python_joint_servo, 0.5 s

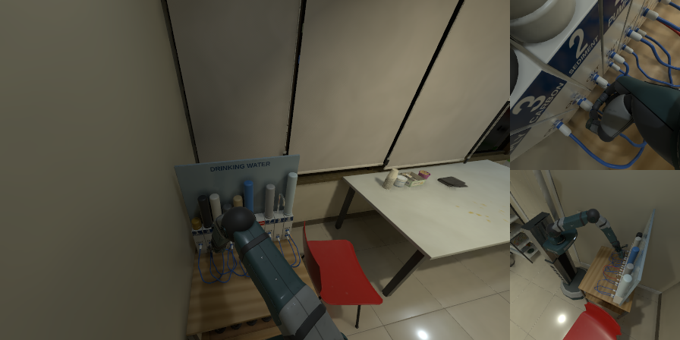R joints -26 66 87 3 119, 625 297 885, 30 73 -62, 20 -68 -71, 0, tips 18 39 107, 19 55 108, 6 44 68. Torso joints 802. Camera 23 158 1775, 83 -16 -54, -19 -98 0
arm.servo_j([-0.446, 1.158, 1.515, 0.061, 2.079])
arm.gripper.move(0.000)
arm.move_thumb(0.018, 0.039, 0.107)
arm.move_index(0.019, 0.055, 0.108)
arm.move_middle(0.006, 0.044, 0.068)
torso.move(0.802)

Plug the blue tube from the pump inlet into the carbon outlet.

arm.servo_j([-0.449, 1.181, 1.490, 0.014, 2.146])
arm.move_thumb(0.019, 0.048, 0.102)
arm.move_index(0.021, 0.047, 0.103)
arm.move_middle(0.006, 0.044, 0.067)
